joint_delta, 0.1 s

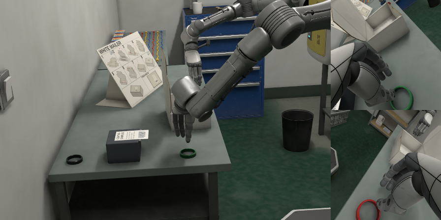R joints 46 72 -56 100 117 -60 -68, 564 -328 945, 0 5 -100, -1 100 5, 27, tips 15 29 135, 25 72 135, 7 73 135, -12 73 131. L joints 84 62 -127 78 -1 40 67, 644 285 944, 0 -4 -100, -16 99 -4, 28, tips 15 -29 134, 25 -73 135, 6 -73 135, -12 -73 131. Torso joints 815. Base. Camera 686 1708 1580, 2 -94 -35, -100 1 -6

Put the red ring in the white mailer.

R494493499491497502492495t501505500i500497500m500497500r500497500 Lt500500500m500500500 B500500500
